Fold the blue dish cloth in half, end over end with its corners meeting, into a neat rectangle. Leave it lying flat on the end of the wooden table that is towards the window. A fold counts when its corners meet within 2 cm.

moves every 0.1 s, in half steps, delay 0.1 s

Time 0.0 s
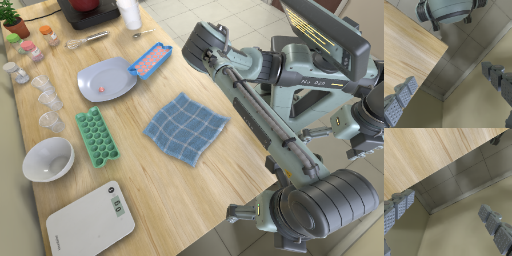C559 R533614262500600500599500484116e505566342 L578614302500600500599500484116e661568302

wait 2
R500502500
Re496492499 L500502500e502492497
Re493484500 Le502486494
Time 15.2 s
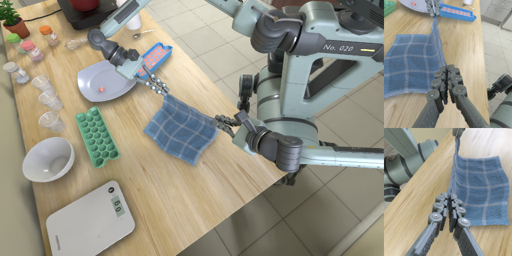C559 R469626366571566476441538429004e485569438 L516627333448553567552457574002e631582288

R467496460519532494500 L470496459513472482500
R470508459516532494500 L471506458513472482500
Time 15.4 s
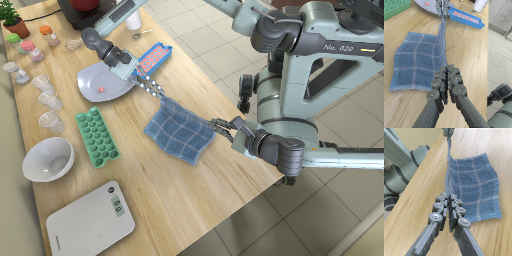C559 R464625360569566472432547443004e483569435 L512626328444553563538448577002e630579288

R472516460516532494500 L472516460513470482500
R472522466516528494500 L475522463510472482500
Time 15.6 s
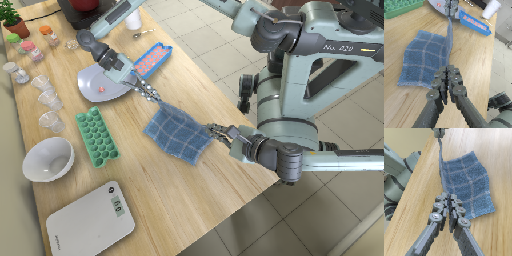C559 R461627356567567467427551455004e481569432 L509627323441554560525442578002e628579289

R476526468515526496500 L477526467509476484500
R478526472512524496500 L479528471508480489500
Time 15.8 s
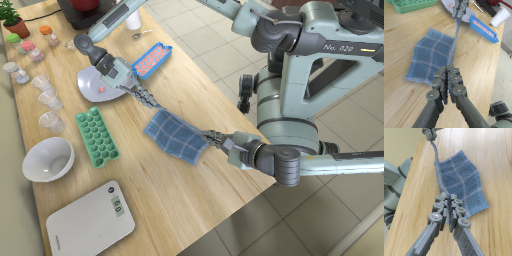C559 R458630352565567465424555465004e479569430 L506630319439556556514438577002e627578290

R483522476511520498500 L483524476507482490500
R489514488 L489514488
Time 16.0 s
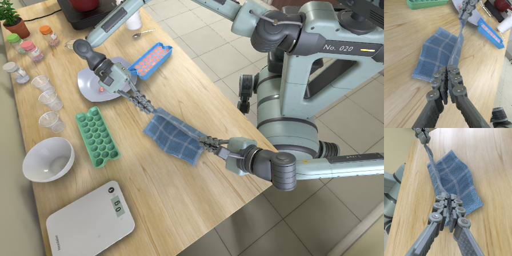C559 R456632349563568463423558474004e478570428 L504633316437556554507435576002e625579290

L497504498501496498500
R500500500500502500500
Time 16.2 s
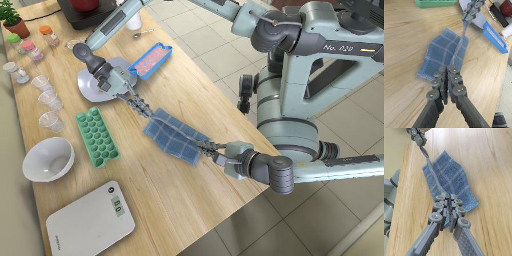C559 R456633349563568463422558475004e478570428 L504633316437556553505435576002e625579291

hold
hold
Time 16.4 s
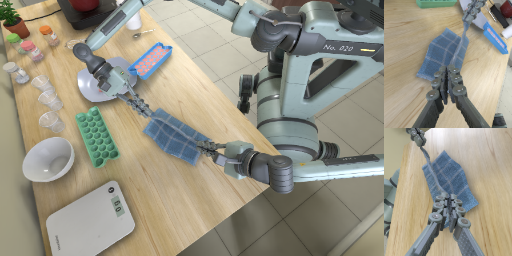C559 R456633349563568462422558476004e478570428 L504633316437556553505435576002e625579290

L500500500
hold
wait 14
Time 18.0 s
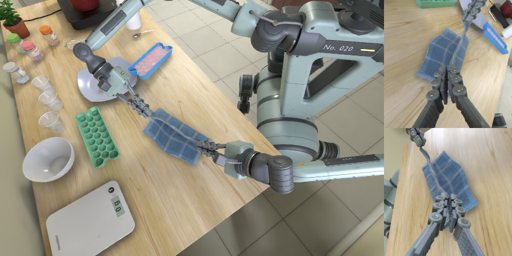C559 R456633349562568462422558476004e478569428 L504633316437556553505435576002e625579290

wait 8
R492514497503504500500 L493512495502496497500
R486526492506510499500 L489524492505492493500
